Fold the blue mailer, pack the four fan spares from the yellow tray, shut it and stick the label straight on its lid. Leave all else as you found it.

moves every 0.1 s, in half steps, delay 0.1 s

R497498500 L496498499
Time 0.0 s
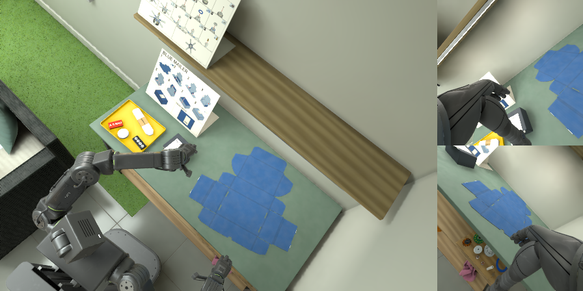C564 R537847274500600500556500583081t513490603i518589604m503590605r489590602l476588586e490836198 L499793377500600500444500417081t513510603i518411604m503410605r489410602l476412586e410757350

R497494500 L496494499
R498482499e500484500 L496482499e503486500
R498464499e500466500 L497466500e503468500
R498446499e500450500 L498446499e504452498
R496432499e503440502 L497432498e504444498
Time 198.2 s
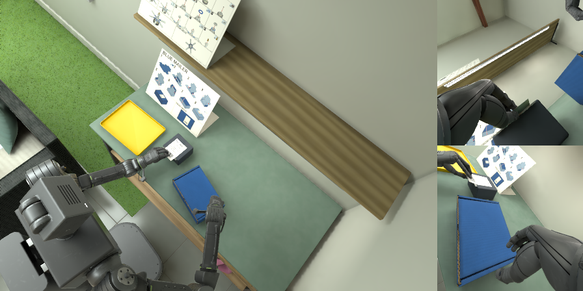C564 R527838338491599491529512595039t513513605i518563605m503564605r490565602l477565592e513791246 L473855408579544542460590480000t513467604i518458606m503458604r489461602l477460592e372824352

Rt500509500i500495500m500495500r500494500l500495500 L470436483505500491500
Rt500504500i500496500m500496500r500496500l500496500 L468424482506500487500
Rt500501499i500499500m500499500 L471410479508500481500
Rt500509497i499495499m500496499 L488414461509502479500
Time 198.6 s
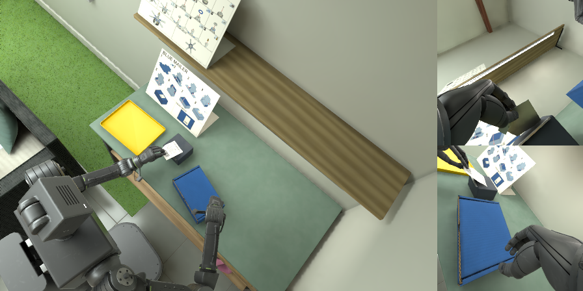C564 R527837338491599491529511595023t513521605i518556605m503557605r490557603l477558592e513791246 L468845405581539543465592482000t513467604i518459605m504458605r490463601l477460592e365823349

Rt500502500i500499500m500499500 L520434436508506481500
Rt500507498i500496499m500498499 L551460410507512485500
Rt501513496i500493498m500496499 L571480395506514487500
Rt500497501i500501501m500501501 L581492390505516488500
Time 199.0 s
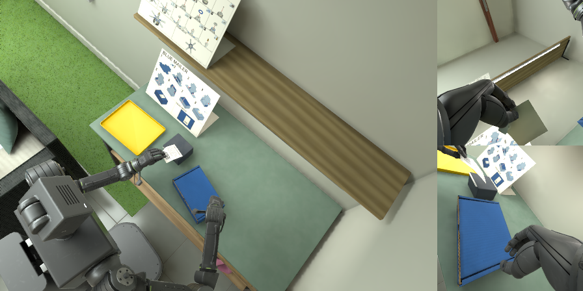C564 R527837338491599491529512595014t513527603i518553604m503554605r490556602l477557592e513791246 L472834396586529542474596487000t513467604i518459605m504458605r490463601l477460592e363823344

Ri500504501m500502501 L583498390505516491500
L583500390504516493500
L583500390504516493500
Rt500499500 L583500390502516491500
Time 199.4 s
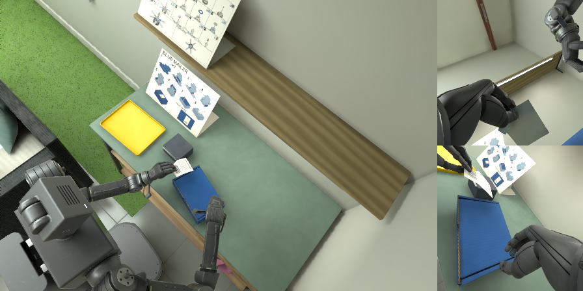C564 R527838338491599491529511595019t513524604i518555605m503555605r490556602l477557592e513791246 L485834378590524535478597491000t513467604i518459605m504458605r490463601l477460592e372825339

L583500390502514491500
L583506400504514493500
L581516414504514493500e580496504
L570526441e576494524
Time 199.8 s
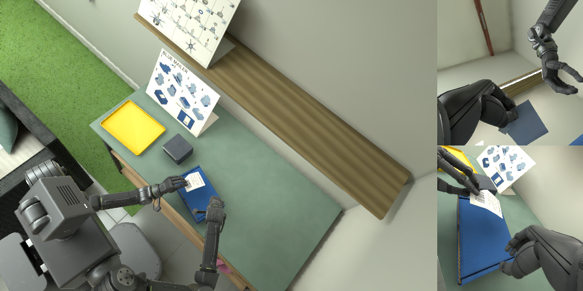C564 R527838337491599491529511595020t513523604i518556605m503555605r490556602l477557592e513791246 L499834361594519529482598494000t513467604i518459605m504458605r490463601l477460592e383826334

L554536472e569492539
L534534497e550492536
Le531494526
L505510507
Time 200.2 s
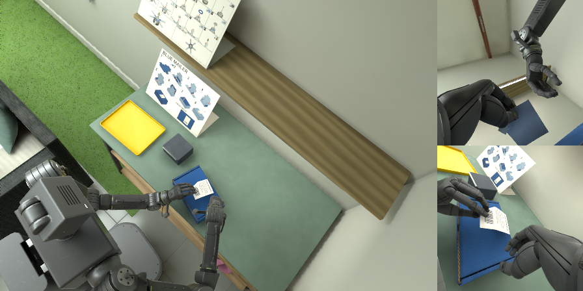C564 R527838338491599491529511595020t513523604i518556605m503555605r490556602l477557592e513791246 L508839356595517526484599496000t513467604i518459605m504458605r490463601l477460592e394825338

hold
hold
hold
hold
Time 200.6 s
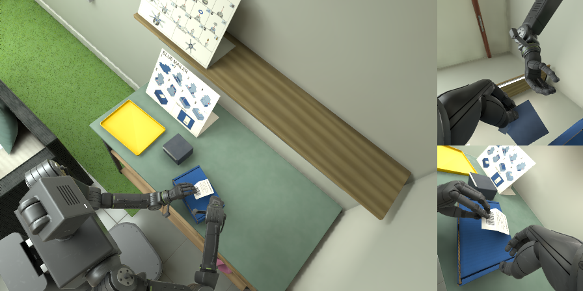C564 R527838337491599491529511595020t513523604i518556605m503555605r490556602l477557592e513791246 L509840356595517525483598496000t513467604i518459605m504458605r490463601l477460592e396824340

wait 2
L496498502
R496496502
Lt502490497i499507498m500503499
hold
R497498500
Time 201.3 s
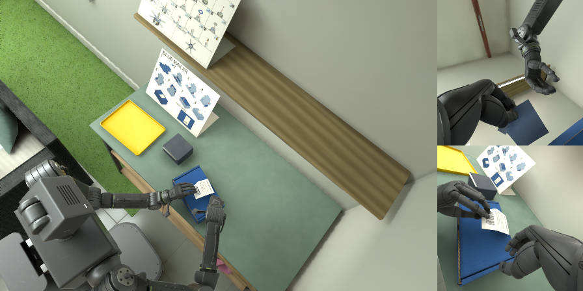C564 R527837338491599491529511595020t513523604i518556605m503555605r490556602l477557592e513791246 L509840357595517525483598496000t513467604i518458605m504458605r490463601l477460592e396825340

hold
L497502500
L496510499498494499500
L494520498497490497500
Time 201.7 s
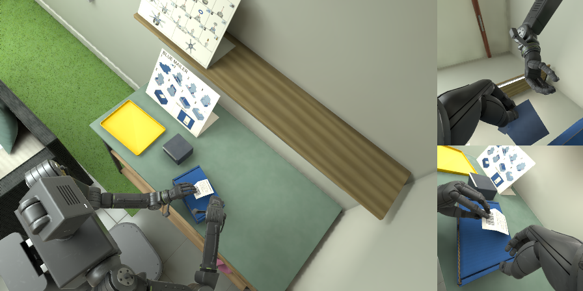C564 R527837338491599491529511595020t513523604i518556605m503555605r490556602l477557592e513791246 L509840357595517525483598496000t513467604i518458605m504458605r490463601l477460592e396825340

L491530495496488499500e513498490
L488536493495490503500e508500499
L488536493496494507500e501500506
L487534494497496510500e495500506
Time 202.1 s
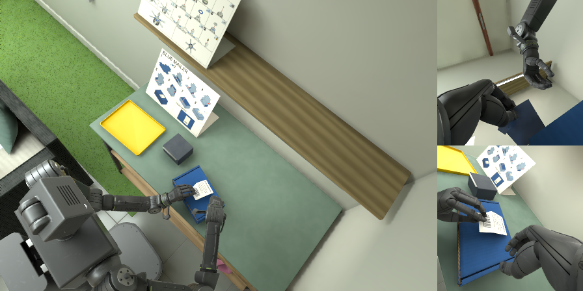C564 R527837338491599491529511595020t513523604i518556605m503555605r490556602l477557592e513791246 L507845356594518530483598493000t513467604i518458605m504458605r490463601l477460592e398824338

L487530494497498513500e491502505
L488526493496500515500e486502504
L491516495
hold
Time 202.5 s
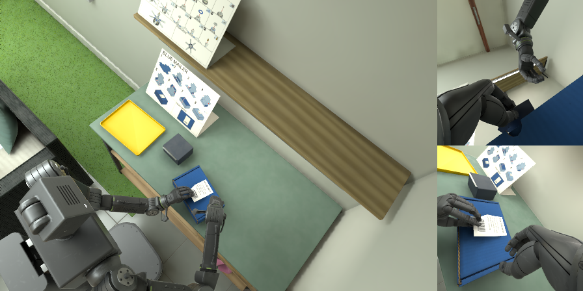C564 R527837338491599491529511595020t513523604i518556605m503555605r490556602l477557592e513791246 L506850355592525531477597491000t513467604i518458605m504458605r490463601l477460592e396825339

hold
L497500500
hold
hold
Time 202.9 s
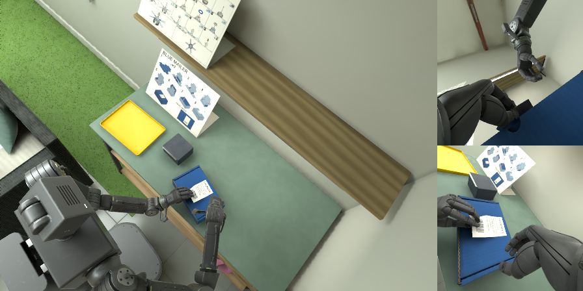C564 R527837338491599491529511595020t513523604i518556605m503555605r490556602l477557592e513791246 L506851355591527531475596490000t513467604i518458605m504458605r490462601l477460592e395825339

R493504515 L497500500502498501500
R490510534 L497500500502496501500
R483520561 L498500499502496501500e504500501
R478528583
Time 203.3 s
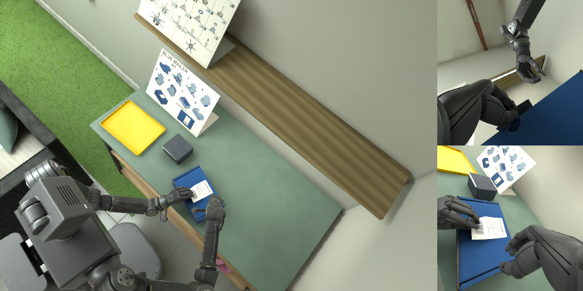C564 R527838340491599491529511595020t513523604i518556605m503555605r490556602l477557592e512792247 L506851355591527532475596491000t513467604i518458605m504458605r490462601l477460592e395825339

R474536600
R473540605498500499500
R475546586
R481550557
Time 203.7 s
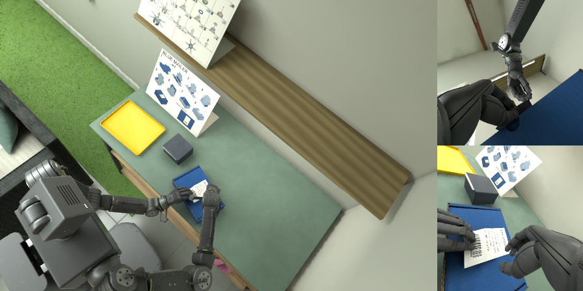C564 R523844355491599490529512595020t513523604i518556605m503555605r490556602l477557592e510795261 L506851355591527533474596490000t513467604i518458605m504458605r490462601l477460592e396825339

R489546529 L497500500
R493538512
R497530503 Lr501502499
R499524502
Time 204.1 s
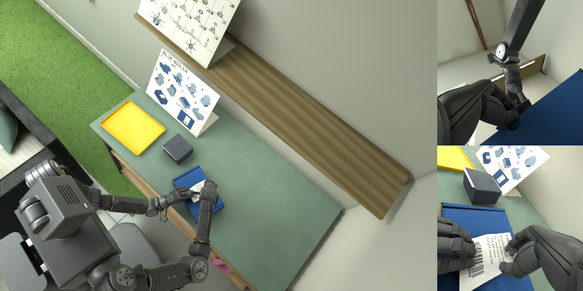C564 R522851361491599490529513595020t513523604i518556605m503555605r490556602l477557592e507798270 L506852355591527533474596490000t513467604i518458605m504458605r490462601l477460592e396825339

hold
hold
Rm500502501
Rm500503501
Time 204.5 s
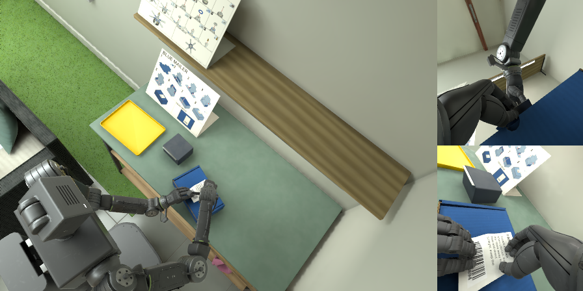C564 R522853361492599490529512595018t513523604i518554605m503554604r490556602l477557592e506799270 L506852355591527533475596491000t514467604i518458605m504458605r490463601l477460592e396825339

Ri500502501
Rm500504501
Rm500504502 Lt500495498i499504498m500501499r500501500
Ri500503501m500504502 Lt499500500i500501500m500499500r500499500
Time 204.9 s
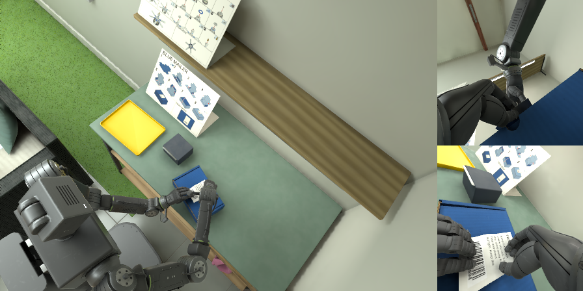C564 R522853361492599490529512595018t513523604i518554605m504554604r490556602l477557592e506799270 L506852355591527533475596490000t514467604i518458605m504458605r490463601l477460592e396825339

Rm500505502 Lt500501500i500499500l500499500
Lt500502500i500498500m500498500r500498500l500498500
Ri500504501 Lt500502500i500498500m500497500r500497500l500497500
Lt500503500i500497500m500496500r500497500l500496500
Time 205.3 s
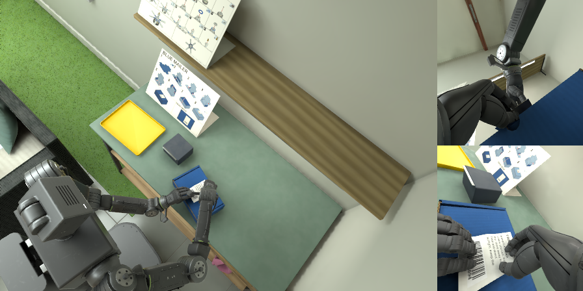C564 R522853361492599490529512595019t513523604i518554605m504554604r490556602l477557592e506799270 L505852355591527533475596490000t513469604i518457605m504457605r490461601l478458592e396825339

Rm499506502 Lt500510500i500488500m500490500r500487500l500488500
Lt500517499i500485500m500488500r500483501l500483500
Lt499522499i500484500m500487500r500481501l499483500
Ri500504501m500506503 Lt499523499i500491500m500490501
